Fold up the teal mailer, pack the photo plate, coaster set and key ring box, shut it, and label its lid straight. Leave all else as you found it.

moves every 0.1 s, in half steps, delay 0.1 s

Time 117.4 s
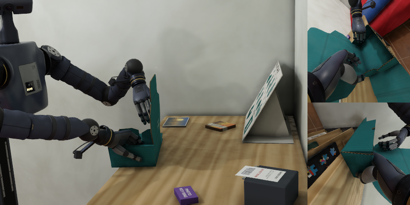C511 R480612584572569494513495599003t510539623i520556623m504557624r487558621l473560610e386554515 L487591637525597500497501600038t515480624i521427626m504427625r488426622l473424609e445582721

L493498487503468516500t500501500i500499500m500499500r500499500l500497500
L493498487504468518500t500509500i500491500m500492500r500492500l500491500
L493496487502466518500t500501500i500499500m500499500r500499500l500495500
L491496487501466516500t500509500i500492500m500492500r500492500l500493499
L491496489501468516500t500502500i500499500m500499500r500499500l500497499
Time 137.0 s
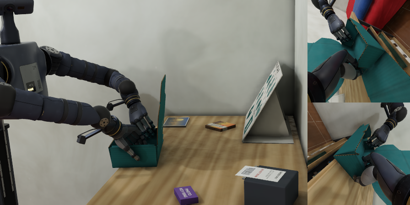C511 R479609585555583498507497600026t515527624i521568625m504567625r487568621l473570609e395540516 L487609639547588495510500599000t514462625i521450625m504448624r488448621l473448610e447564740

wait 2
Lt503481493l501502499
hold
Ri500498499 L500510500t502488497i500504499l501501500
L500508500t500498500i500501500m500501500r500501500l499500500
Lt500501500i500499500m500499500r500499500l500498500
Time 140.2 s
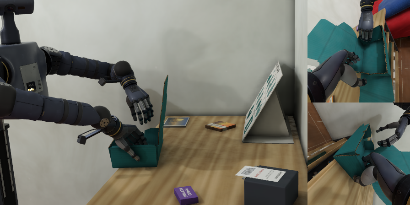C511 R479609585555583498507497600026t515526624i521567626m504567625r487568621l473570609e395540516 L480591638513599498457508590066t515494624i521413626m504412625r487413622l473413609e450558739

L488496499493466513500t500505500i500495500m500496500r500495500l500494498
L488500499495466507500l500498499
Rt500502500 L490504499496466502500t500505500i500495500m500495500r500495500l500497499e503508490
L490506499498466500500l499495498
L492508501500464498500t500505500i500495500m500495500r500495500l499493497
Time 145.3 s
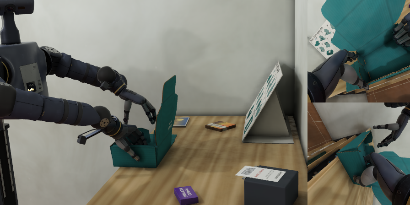C511 R479609585555583498508497600026t515526624i521567625m504567625r487568621l473570609e395540516 L481593637508600498402508520096t515509624i521398625m504397626r487397622l472398604e455567721

Ri500499500
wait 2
Lt500501500i500498500
Rt499502500 Lt500507497i500491496m500495497r500498499
Lt500517492i500483491m500486493r500490495l499495497
Lt501522486i500478485m500480488r501485492l499488492
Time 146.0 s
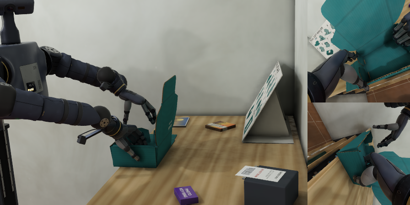C511 R479609585555583498507497600026t515526624i521567625m504567625r487568621l473570609e395540516 L480594637508600498402508520096t515514622i521394624m504394624r487396621l472398604e455567722

Lt499519486i500479484m500480487r500477486l498481484
Lm500486489r500483489l498482483
Lt497505495m500492494r500489491
Lt500502498m500497498
Lr500498498
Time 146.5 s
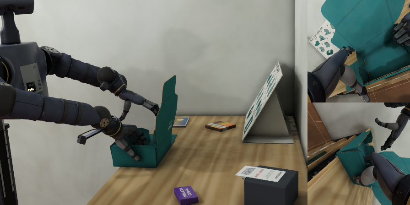C511 R479609585555583498508497600026t515526624i521567625m504567625r487568621l473570609e395540516 L480594637508600498402508520096t513536607i521371607m504370608r487371605l470376585e455567722

L504508502500502500500t502499501i500501501r500502503l501502502
L512522503500506502500t501496503i500503502m500502501r500503503
L516530503500508502500t500496504i500505504m500505504r500505504l501503504
L516528503500508502500t500496504i500504504m500505504
L510524501500506500500t500499500i501500500m500499500
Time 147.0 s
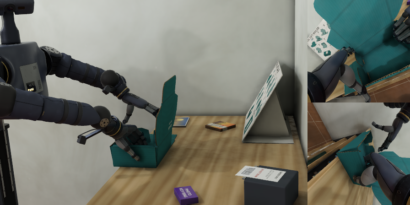C511 R479609585555583498508497600026t515526624i521567625m504567625r487568621l473570609e395540516 L483598637507600498403507524096t515533610i521374610m504373611r488374608l470378587e453568723

L504518502t500496502i500502501m500501500
L500512500t501500500i500501501m500500501
L498512500t500498501i500503502m500502501
L498510500t500495503i500505503m500503501
L500504500t500501500i500499500m500501500
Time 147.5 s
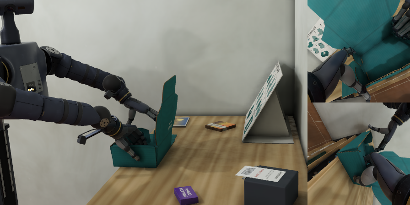C511 R479609585555583498508497600026t515526624i521567625m504567625r487568621l473570609e395540516 L484602637507600498404508526096t515530611i521377612m504374611r488375609l471379588e452570725

Rt500502500 Lt500499501i500500501m500502501
Lt500498502i500501501m500502502r500503503l501502502
Lt500493504i500505502m500504502
Lt500493504i500505502m500505503r500502502
Lt500494503
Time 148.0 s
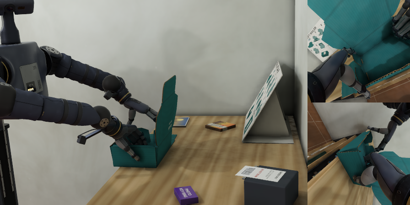C511 R479609585555583498508497600026t515526625i521567625m504567625r487568621l473570609e395540516 L484603637508600498404508526096t515524615i521381615m504374612r488377611l471381590e452570725

Lt500499501i500500501m500504503r500504503l500504503
Lt500503499i500498500l500504504
Lt500502499i500499500r500504503l500504504
Lt500499500i500502501m500506503r500499500l500499500
L500504500t500496502i500503502m500506504r500499499
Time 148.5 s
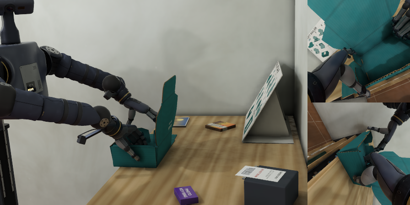C511 R479609585555583498508497600026t515526625i521567625m504567625r487568621l473570609e395540516 L484602637508600498404509526096t516524616i521381615m504374613r488382615l471385594e452570725

Lt500496502i500503502m500507504
Lt500495502i500503502m500507504
Rt500502499 Lt500494502i500504502m500508504r500505504l500504503
Lt500494502
Lt500494502i500503501m500509504r500505503l500503502
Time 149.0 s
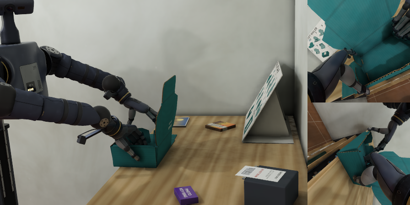C511 R479609585555583498508497600026t515526624i521567625m504567625r487568621l473570609e395540516 L484602637509600498404509526096t515518618i521386619m504376614r488383616l472388597e452570725

Lt500495502i500503501
Ri499498499 L502506500t500496502r500502501l499498499
Lm501507504l499498499
L504506500t500496501i500501501m501507504l499499499
L504506500i500502501m500507504r500501501
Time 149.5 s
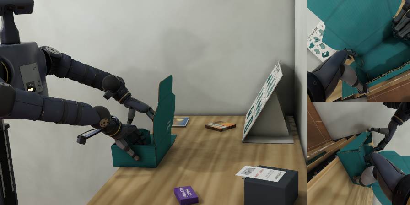C511 R479609585555583498507497600026t515526624i520567625m504567625r487568621l473570609e395540516 L484602637509600498404510526096t515514620i521390620m504379616r488387618l472390599e452570725

Ri501499500 L504506500t500495502i500503502m500508504r500502501l500502501
L504506500m500508504r500503501
L506506499t501495502r500503501
L506506499t501494501i500502501m500508503r500502501l500502502
Li500503501m500507503r500502501
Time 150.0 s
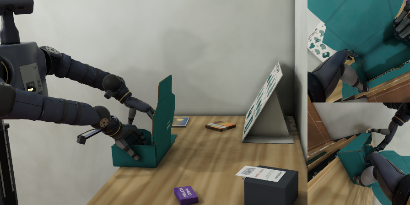C511 R479609585555583498507497600026t515526624i521567625m504567625r487568621l473570609e395540516 L485601637510600498404510526096t515512622i521393622m504383619r488390620l472392600e452570725

Rt500502500 Lt501494501m500507503
Lt501495502i500502501r500501501l500502501
Lm500506503r500501501
Lt501493502i500504502m500510505r500503501l500502501
R504502498505502508500i500499500 Lt501490503i500505503r500506501l500503502
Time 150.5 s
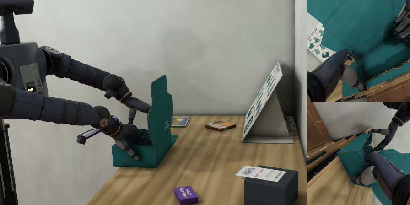C511 R479609585555583498507497600026t515526624i521567625m504567625r487568621l473570609e395540516 L485601637509600498404509526096t514509623i521396623m504386621r488392621l472395602e452570725

R506504495514508519500i500498501 Lt501490503i500505503l500503502
R506508495520510524500e507514505 Lt501490503
R507510493520510526500t500502500e509516507 Lm500510503
R509508493519510528500i500498499
R507508493519510528500i500497499r500499500l500499500 Lt501489503i500503501m501514503r499505500l500504502
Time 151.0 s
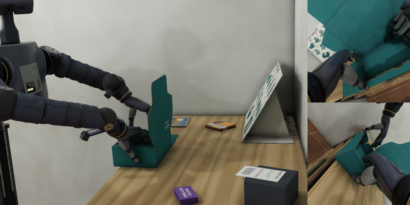C511 R480610584539592508517485597024t515528624i521567626m504567625r487568621l473570609e396543517 L485601637509600498404510526096t514508624i521402626m503387623r488398622l472398604e452570725

R507508493515506529500 Lt501492502i500501500m501513503
R508510495511502531500t500502500i500497499m500498500l500498500 Lt501496501i500499500m500511503
R508508495509502527500t500503499i500497499m500499499r500493500l500493500 Lt501498500i500497499
R506508497506500518500t501507498i500495499m500498499 Lt501499500
R502504498503500508500t501509497i500494498m500498499 Li500496499m500508502
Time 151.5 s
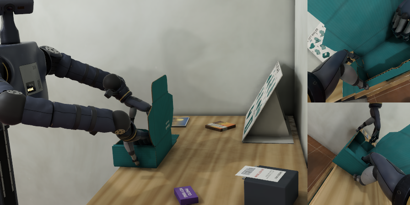C511 R480612583515597518525479594020t515530624i521565625m504566625r487564622l472565609e401547521 L485601637510599497404510526096t515508624i520404627m504390624r487402622l472402606e452570725

Rt501509498i500495499r500498499 Lt500499501
Rt501507498r500498499 Li501496499
R502500502t501506499m500499500 Lt501499501
Rt502514495i499494498m500497499 Li500499500
Rt502520493i499491497m500496499r501497499
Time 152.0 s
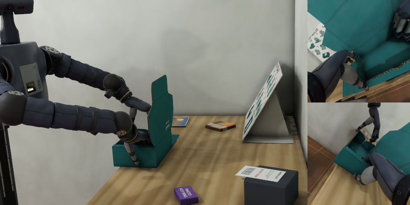C511 R480613583513598518526479594013t515534623i521561624m504563624r487561621l473562609e401548522 L485601637510599497404510526096t514510624i521399626m504391624r487402622l472402606e452570725

R502500500t504531485i499485494m501493497r501496499 Lt501498501
Rt504530485i499485494m501494498 Lm501507502
Rt504530485i499482493m500493498r500496499l500497500
R502500502r500495498
Rt505530484i501481492m500492497
R504500500t505531483i501481492l501497499 Lt500499500i500498499
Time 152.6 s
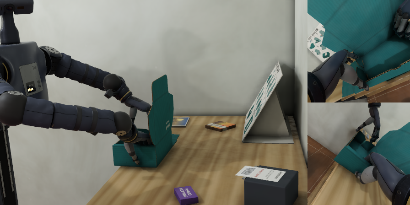C511 R479613583513598518526479594004t515540622i519558624m504559623r487559621l472561609e401548522 L485601637510599498404510526096t515510624i521400626m504390624r487402622l472402606e452570725

R504500502492500503500
R502500504480502506500
R505500506473504509500e532452515
R505500506471504509500
R505500506473502509500l500500501
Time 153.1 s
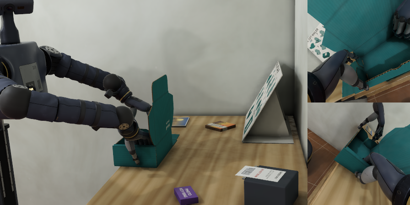C511 R480613583509599506527492596003t515539622i518557624m504558623r487558620l473559609e405542523 L485601637510599497404510526096t515510624i521402627m504391624r487402622l472402606e452570725

R503502506473502509500
R502506504478502506500r501498500l500499500
R502508502
R502510500496502500500
R502514498 Lt500502500i500492498m500504502r500491500l500493496
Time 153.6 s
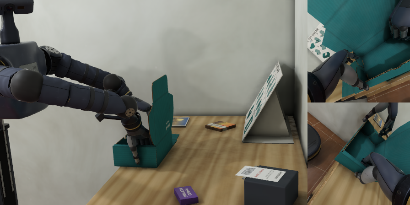C511 R480613583503599486528512595003t515538623i518556624m504557623r488557620l473558609e411534528 L485601637510599497404510526096t515510624i521402627m504390624r487402622l472402606e452570724

R502514498498500502500i502483493m500495498r500497499l500499500
R502514498 Lt500501500i500495498m500506501r500495499l500496498
R502514498498500502500 Lt500501500i500496499m500505502r501498499l500499500
Rt504533482i497485494l500499500 Lm500506502
Lr500498500l500499500
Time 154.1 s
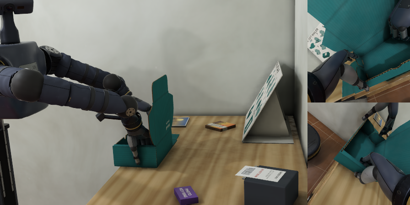C511 R480613583503599485529513595003t516538623i523556624m504557622r488557620l473557609e412534529 L485601637510599497404510526096t515512623i520398626m504390624r487394621l472396602e452570725

R498514500 L502504502t500501500
Ri500484493l500501500 L502496502500500504500i500497499m500507502
L502488500500500502500l500499499
L502480500500500498500t500498500i501500500m500506501r500502500l499500500
L497476494t500498501m500501500l500502501
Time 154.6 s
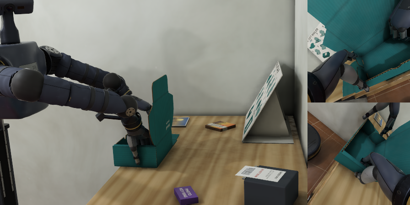C511 R480613583503599485529514595003t515538623i521556624m504557622r488557620l473557609e412534529 L485599637509600498404509526096t515513623i521394624m504396626r487392621l472395602e452569724

L493478489500502498500t501500500l500499500
L491480485498502498500t500497501i500503501m500501499r500503500l501504502
L488482483498502498500t500495501i499500500m500501499r500502500l500499499
L488482483500502498500t500495501i500504501m500503500r500505500l500502501
L488480481500502496500t500494501i500504501m500501500r500506500l500504503
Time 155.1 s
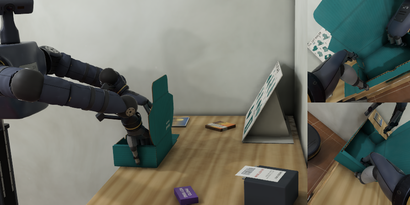C511 R480613583503599485529514595003t515538623i521556624m504557622r488557620l473557609e412534529 L483593634512599496404512527096t515509624i521397625m504398625r487396621l473398603e454568722

L488484477t500499500i500502500m500501500r500502500l500504503e512492479
L483492471500502498500t500497501i500502500m500501500r500504500l500502501
L481496468500500496500t500485502i500507502m500505501r500504500l500504502
L479500464498500496500t500496500i500504500m500505500r500505500
L478500462498500496500m500505500r500505500l500504502
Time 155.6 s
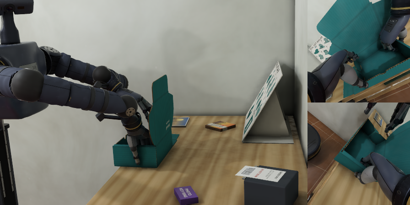C511 R480613583503599485529514595003t515538623i521556624m504557622r488557620l473557609e412534529 L478590627515599496405516528084t515500626i521402626m504401625r488403621l473403606e457567714

L476502462500500496500t500504498i500506498m500504499r500505500l500504502
L476502462500500496500t500499499i500502499m500505500r500505500l500504502
L478502462500500496500t500497500i500504500m500505500r500505500l500504501
L478500462500500496500t500495500i500505500m500505500r500504500l500504501
L478500462498500496500t500495500m500505500r500504500l500504501e502500458
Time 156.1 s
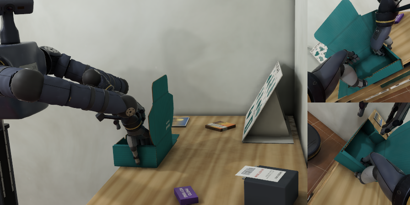C511 R480613583503599485529514595003t515538623i521556624m504557622r488557620l473557609e412534529 L472590617519598495406520528074t515498624i521409625m504409625r488411621l473410609e457570702

L476502462498500496500t500496500i500505500m500505500r500504500l500504500
L476500462498500496500t500495500i500505500m500505500r500505500l500504500
L476500460500500496500t500495500i500505500m500505500r500504500l500503500
L478502460500500496500t500496500i500505500m500505500r500504500l499504500
L483502463498500496500t500496500i500505500m500505500r500504500l499504500
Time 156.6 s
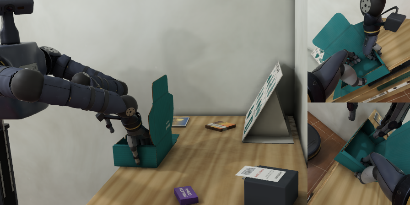C511 R480613583503599485529514595003t515538623i521556624m504557622r488557620l473557609e412534529 L465589606523597493407524527058t515490624i521418625m504417625r488418621l473416609e457571690

L489506469498502496500t500496500i500505500m500505500r500505500l500504500
L493508472500502496500t500496500i500505500m500505500r500504500l500504500
L497508472500500496500t500496500i500505500m500505500r500504500l500504500
Rt503532483i499485494r500496498l500499500 L497510472498500496500t500496500i500504500m500504500r500504500l500504500e496496476
L498510474498500496500t500496500i500504500m500504500r500505500l500504500
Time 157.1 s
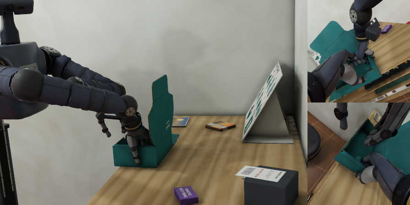C511 R480613583503599485529514595003t515538623i521556624m504557622r488557620l473557609e412534529 L462590597527596492408528527044t515484624i521426625m504425625r488424621l472423609e455571681

L500510476498500496500t500495500i500503500m500504500l500504500
L500512478t500495500
L501518484500500498500t500498500m500501500l500501500
L503524494t500492498i500505499m500502499
L504520500t500499500i500501500m499500500
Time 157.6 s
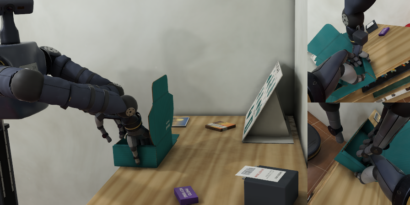C511 R480613583503599485529514595003t515538623i521556624m504557622r487557620l472556609e412534529 L461594591530595491409531527033t515478624i521430625m504430625r488429621l473428609e454572676

Lt499500500i500499500m500499500
Lt500502501m500499501
hold
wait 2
L504500500
L506500497
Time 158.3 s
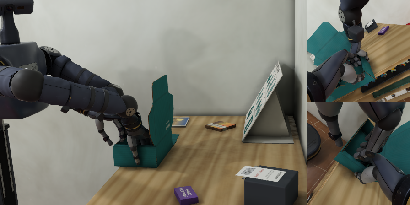C511 R480613583503599485529514595003t515538623i521556624m504557622r487557620l472556609e412534529 L461596591530595491409531527031t515476625i521430625m504430626r488429621l473428609e453573677

hold
hold
L502508500
L502514500
L504516500
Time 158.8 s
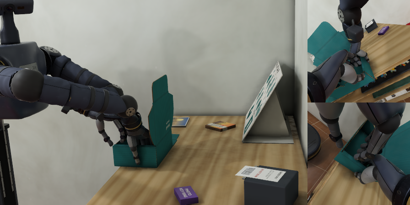C511 R480613583503599485529514595003t515538623i521556624m504557622r487557620l472556609e412534529 L462597591530595491409531527031t515476625i521430625m504430626r488429621l473428609e453573677

L504516500
L502516500
L502522502
L502528502
L504534500
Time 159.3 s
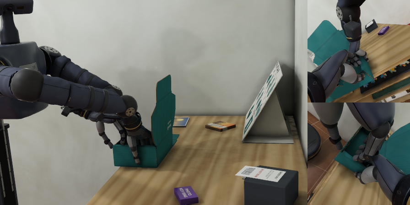C511 R480613583503599485529514595004t515538623i521557624m503557623r487557620l472556609e412534529 L462598591531594490409533527032t515476625i521429625m504430626r488429621l473428609e452574677

L504538500i501501501e498506504
Rm501494497l500501500 L504542502
L506542501i501503502
hold
hold
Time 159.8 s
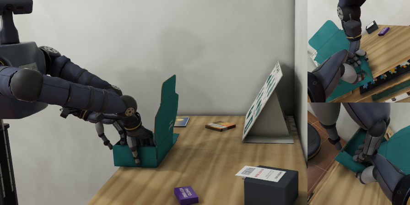C511 R480613583504599484529514595004t514539623i520557624m504558623r487557620l472557609e412534529 L462599591534593488410536526032t515477625i520428625m504430626r488429621l473428609e452574678

R502512500 Li502504501
Rt503529485i500485493r500496498l500499500
Rt503525488i500487495m500495498r500497499 L508544499
R500510500t502521491i500491496m500496498 L508546499i501505500
R500508500t501514494i499495498m500498499r501498499l500501500
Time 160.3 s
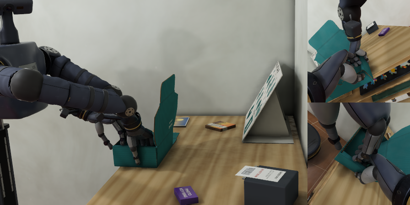C511 R480613583504599484529514595004t515538623i522557624m504558623r487557620l472556609e412535529 L462599591534593488410536526032t515477625i521429626m504430626r488429621l473428609e452574678

Rt500509497i500497499m501499499r500499499 L508548501
R502506502500500500500t500503499i500498500m500499500r500499500l500501500
R502504502t501499500i500501500m500501500r500501500l500501500 Li501505500
Rt501498500i500502500m500503500r500503500l500502500
R504502500m500503500l500502500
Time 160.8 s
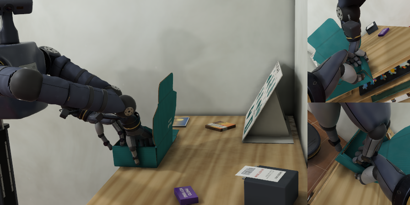C511 R479613583504599484529514595009t513535623i522558625m504559623r487558620l472558609e412534529 L461599590534593487411536526032t515477625i522429626m504430626r488429621l473428609e452575678

Rm499500500
Rm500498500 Li500506500
hold
Rt501502499 Li499507500
Li499507499
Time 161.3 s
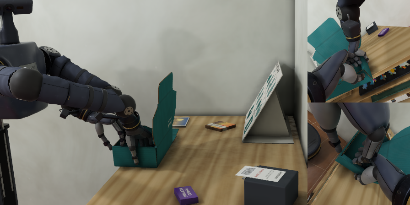C511 R479613584504599484529514595011t514533623i522560625m504559623r487560620l472560609e412534528 L461599590534593487411536526032t515477625i522429626m504430626r488429621l473428609e452575678

hold
R508506495t501502499 Li499508499
Re504494502
hold
Li500509500
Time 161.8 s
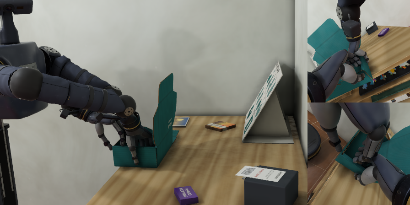C511 R479613583504599484529514595010t515535622i522560625m504559623r487560620l472560609e412534529 L462599590534593487411536526032t515477625i521429625m504430626r488429621l473428609e452575678

Rt500502499
Rt500503499
Li500509499
Rt500503499 L506540503509500509500
Rt500504499 L506530503507500507500
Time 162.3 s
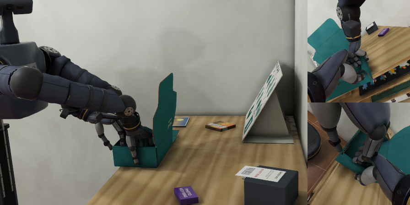C511 R479613583504599484529514595009t515535622i522560625m504559623r487560620l472560609e412533529 L462599590534593487411536526032t515477625i521429626m504430626r488429621l473428609e452575678

L504520502505500506500
Rt500504498 L502512502t500501500i500508499m500498500r500499500l500498500
Rt500504498 L500502502502500504500i500506499
Rt500501499i500502500m500503500r500503500l500504500 L496490504502500504500
Rt500497500i500504500m500505501r500504501l500508500 L493474517507500511500t500505500i500499500m500496500r500495500l500496500
